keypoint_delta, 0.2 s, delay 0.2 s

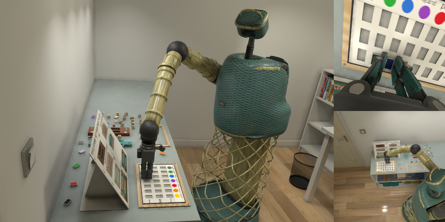R -29 773 1097, 0 100 0, 15 0 -99, 23. Base. Camera 799, 3 37 93, 100 -9 0

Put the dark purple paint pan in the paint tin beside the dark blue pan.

R501492500500499500500500500 B500500500
